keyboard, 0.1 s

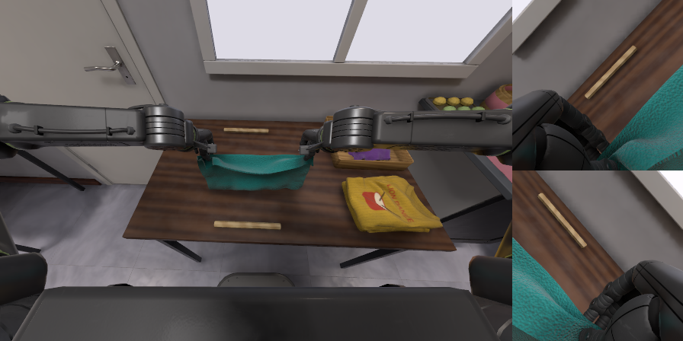R 146 381 331, 0 100 0, -14 0 99, 5, tips 14 32 104, 18 49 105, 4 49 105, -10 44 103, -23 44 92. L -139 382 333, 0 100 -1, -13 -1 -99, 4, tips 14 -30 104, 17 -48 106, 4 -46 105, -11 -41 103, -23 -40 92. Base. Head 0 54. Camera 1338, 0 81 59, 100 0 0

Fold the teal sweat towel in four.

R> f7 w3 x5 L> f7 w4 x4
